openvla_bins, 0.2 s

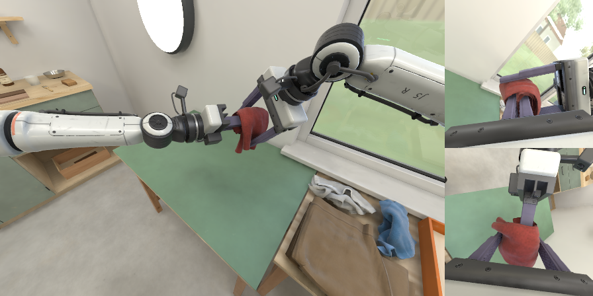R 70 -59 462, -38 31 87, -28 -94 21, 90. L 92 -77 454, 88 -16 44, 40 -25 -88, 4. Base. Head 0 41. Camera 629, 0 -75 -66

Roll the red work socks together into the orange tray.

127 127 130 128 129 129 165 128 128 128 128 128 128 1 128 128 128 128 128
